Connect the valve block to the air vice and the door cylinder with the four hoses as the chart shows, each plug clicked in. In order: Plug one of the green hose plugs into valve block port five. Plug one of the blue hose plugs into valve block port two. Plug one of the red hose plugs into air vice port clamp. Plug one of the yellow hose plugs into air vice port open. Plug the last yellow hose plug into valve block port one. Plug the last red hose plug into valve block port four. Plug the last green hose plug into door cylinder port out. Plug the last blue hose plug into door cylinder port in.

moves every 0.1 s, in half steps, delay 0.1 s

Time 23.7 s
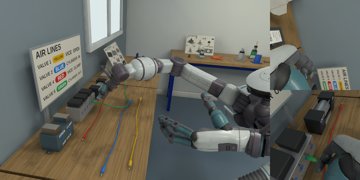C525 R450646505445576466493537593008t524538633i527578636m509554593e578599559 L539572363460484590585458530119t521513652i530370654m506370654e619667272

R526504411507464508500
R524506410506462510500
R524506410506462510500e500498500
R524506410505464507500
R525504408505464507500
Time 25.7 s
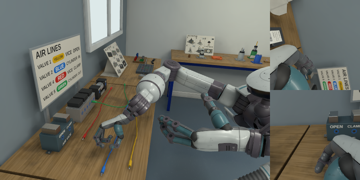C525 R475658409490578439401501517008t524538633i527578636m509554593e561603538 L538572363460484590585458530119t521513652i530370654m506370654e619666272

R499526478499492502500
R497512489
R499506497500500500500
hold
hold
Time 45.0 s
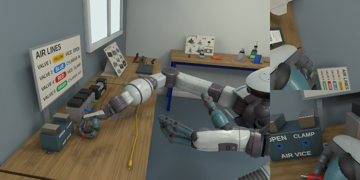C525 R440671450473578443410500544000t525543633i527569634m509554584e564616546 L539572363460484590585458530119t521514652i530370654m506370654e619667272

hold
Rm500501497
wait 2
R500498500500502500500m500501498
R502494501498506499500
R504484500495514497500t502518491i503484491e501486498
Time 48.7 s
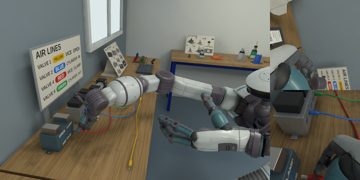C525 R435660446446581477525542587000t524542633i527569635m509556578e547608503 L539572363460484590585458530119t521514652i530370654m506370654e619667272

hold
hold
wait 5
R492498502499502497500
R485496503499504495500
R480496502498506492500
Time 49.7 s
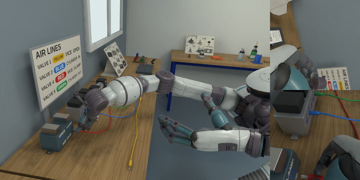C525 R434659447447581477526542587000t524542633i527569635m509556578e546608500 L539572363460484590585458530119t521514652i530370654m506370654e619667272

R483498502498506492500
R490498501
hold
hold
hold
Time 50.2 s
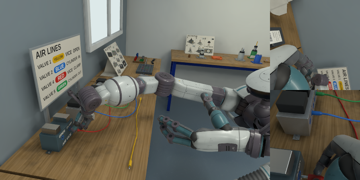C525 R432659447450583477531542585000t524542633i527569635m509556578e546608496 L539572363460484590585458530119t521514652i530370654m506370654e619667272

hold
hold
hold
hold
hold
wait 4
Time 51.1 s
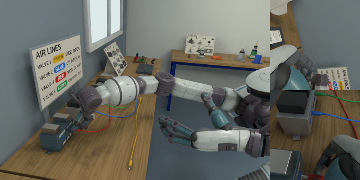C525 R432659447449583477531542585000t524542633i527569635m509556578e546608496 L539572363460484590585458530119t521514652i530370654m506370654e619667272

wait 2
R500502500
R497502501
R495502501
R493500500
R492500502
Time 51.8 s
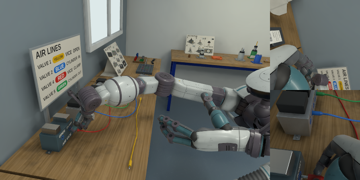C525 R431659447449583477531542585000t524542633i527569635m509556578e545609495 L539572363460484590585458530119t521514652i530370654m506370654e619667272

R492500502
R495500501
hold
hold
R497500501
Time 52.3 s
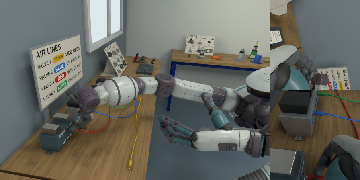C525 R430659447449583477531542585000t524542633i527570635m509556578e545609494 L539572363460484590585458530119t521514652i530370654m506370654e619667272

R493500500
R489502503t502510495i502490494
R486502504t502513494i502488493
R485502503t503515493i503486492
R486502501t504518491i504483490
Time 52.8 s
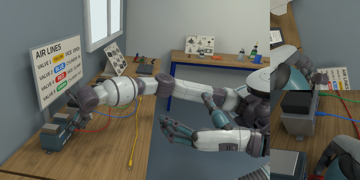C525 R428659448449583477530542585000t523542633i527570635m509556578e545609491 L539572363460484590585458530119t521514652i530370654m506370654e619667272

R485502503t504520489i503481488
R482502503t505519490i503481488
R480504507
R478504506t505519490i503481488
R481504505501502498500
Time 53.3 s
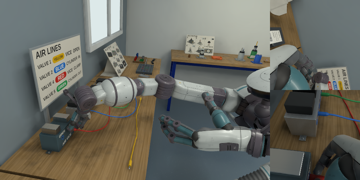C525 R425659448449583477530542585000t521544632i527570635m509556578e545610488 L539572363460484590586458530119t521514652i530370654m506370654e619667272

R481504505
hold
R496506500
R496506502
hold
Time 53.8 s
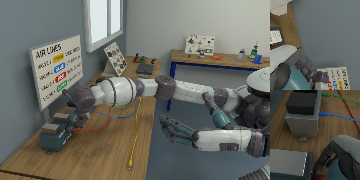C525 R425659448449583478531542585000t520544631i529570635m509556578e544609487 L539572363460484590586458530119t521514652i530370654m506370654e619667272

hold
hold
hold
R499504502
R502504501
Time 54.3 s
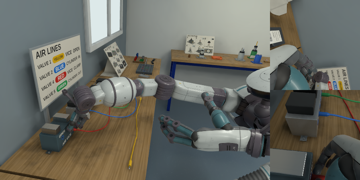C525 R425659448449583478531542585000t520544632i529570635m509556578e545609487 L539572363460484590586458530119t521514652i530370654m506370654e619667272

hold
hold
R500500500500500500500
hold
hold
hold
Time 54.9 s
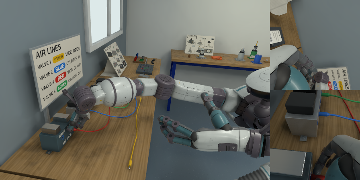C525 R425659448449583478531542585000t520544632i529570636m509556578e545609488 L539572363460484590585458530119t521514652i530370654m506370654e619667272

Rt505516492i502484490
Rt502507497i500493496
Rt501500500i501500500
Rt500499500i501501500
hold
Rt500499500i500501500
Rt500498500i500502500
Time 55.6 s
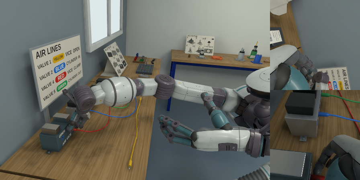C525 R425659448449583478531542585002t520542632i528572636m509556578e545609488 L539572363460484590585458530119t521514652i530370654m506370654e619667272

Rt501495500i501505500
hold
Rt501498500i499504500m500499504
Rt502501501i498501500m500498508
R503496502t503502501m500498509
R510488503m500499509
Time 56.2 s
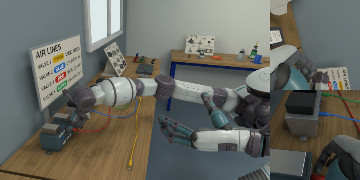C525 R425659448449583478531542585007t522539633i527577636m509554584e545609488 L539572363460484590585458530119t521514652i530370654m506370654e619667272

R519474504500498500500i499500500
R528462504500494500500t501499500i499501500m500501504
R534458501501488503500
R542460495501480505500
R549470487503472506500t500499500
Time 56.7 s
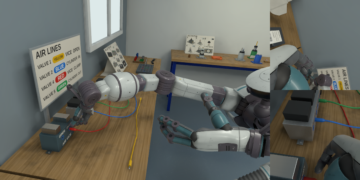C525 R432650448449582475525541588007t524539633i526578636m509555592e547603501 L539572363460484590586458530119t521514652i530370654m506370654e619667272

R551480481505466507500
R552488479504464509500i500501499
R552494479504464509500
R553498477504462509500i500501500
R553500477506462510500
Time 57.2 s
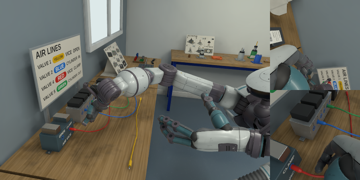C525 R446646442452580464492538592008t524538633i526579635m509555592e553601520 L539572363460484590586458530119t521514652i530370654m506370654e619667272

R554504478506462510500
R554504478504462509500
R554504478504464509500
R553504477504464509500e522502545
R553506477504462509500e523500544
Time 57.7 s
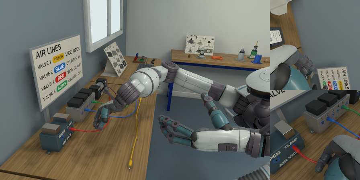C525 R462647436459577452457530585008t524538633i526579635m509555592e559601534 L539572363460484590586458530119t521514652i530370654m506370654e619667272

R552504479504462509500
R552506479504464509500
R552506479504464509500
R553506477506462510500
R553504477506462510500
